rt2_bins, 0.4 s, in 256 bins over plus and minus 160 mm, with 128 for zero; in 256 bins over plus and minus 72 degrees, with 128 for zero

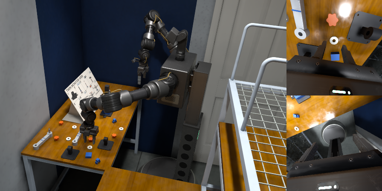R 330 -80 1082, 0 0 -100, 0 -100 0, 110. L 474 490 858, 0 0 -100, -99 -12 0, 48. Base. Camera -217 1678 2013, 25 -83 -50, -94 -33 7

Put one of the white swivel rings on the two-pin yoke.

0 128 128 128 128 128 128 0 128 128 119 128 128 128 144 128 128 128
